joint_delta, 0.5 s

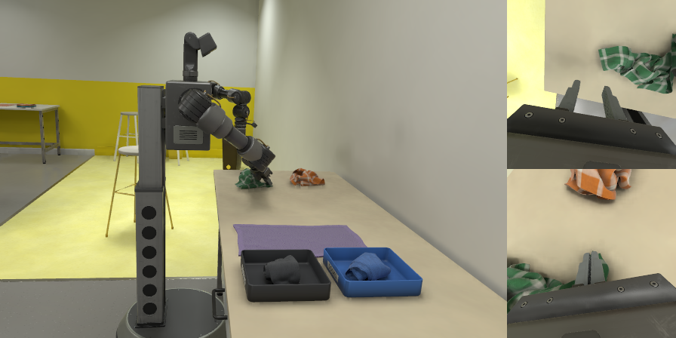R joints 53 -17 -91 72 -31 -62 -81, 469 255 837, 56 38 -74, 55 -83 0, 2. L joints 119 81 -123 130 -84 0 -42, 331 479 982, 0 0 -100, 0 -100 0, 42. Torso joints 781. Base. Camera 56 -1819 1385, 15 96 -22, 99 -14 5

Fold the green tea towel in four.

R496526556557435463510498 B500500500
